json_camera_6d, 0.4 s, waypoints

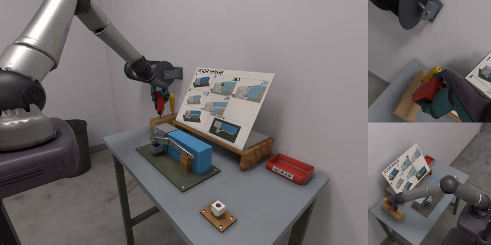R -132 -115 1009, 0 94 35, 80 -21 56, 36, tips 15 21 124, 23 72 125, 7 72 125, -9 40 58, -21 39 53. Base. Camera 416, -1 -94 -35
{"arm": {"position": [-0.132, -0.115, 1.009], "rotation": [-0.603, -0.279, 0.747, 0.798, -0.215, 0.564], "gripper": 0.036, "thumb": [0.015, 0.021, 0.124], "index": [0.023, 0.072, 0.125], "middle": [0.007, 0.072, 0.125], "ring": [-0.009, 0.040, 0.058], "little": [-0.021, 0.039, 0.053]}, "base": [0.000, 0.000, 0.000]}

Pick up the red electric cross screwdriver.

{"arm": {"position": [-0.132, -0.121, 1.007], "rotation": [-0.603, -0.280, 0.747, 0.797, -0.215, 0.564], "gripper": 0.021, "thumb": [0.017, 0.051, 0.115], "index": [0.022, 0.056, 0.121], "middle": [0.006, 0.056, 0.120], "ring": [-0.010, 0.043, 0.056], "little": [-0.021, 0.041, 0.051]}, "base": [0.000, 0.000, 0.000]}
